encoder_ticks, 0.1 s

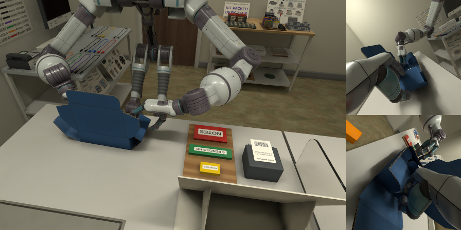R joints 55 39 -37 109 61 -62 -56, 699 -111 37, 44 -1 -90, 4 100 1, 0, tips 26 45 133, 30 63 135, 9 55 79. L joints 65 51 -46 96 118 -61 -69, 667 155 91, 0 -44 -90, -7 90 -44, 55, tips 21 -20 153, 30 -96 155, 6 -96 154. Torso joints 433. Base. Camera 1352 363 681, -79 -11 -61, -16 99 3
2675,2492,1626,3290,2739,1347,1410,0,26,45,133,30,63,135,9,55,79,2792,2626,1521,3135,3386,1359,1263,55,21,-20,153,30,-96,155,6,-96,154,433,0,0,2048

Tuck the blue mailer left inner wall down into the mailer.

2676,2492,1625,3289,2737,1347,1410,0,29,55,128,30,54,129,9,55,79,2725,2597,1579,3086,3494,1350,1154,56,21,-19,153,30,-96,155,6,-96,154,433,0,0,2048
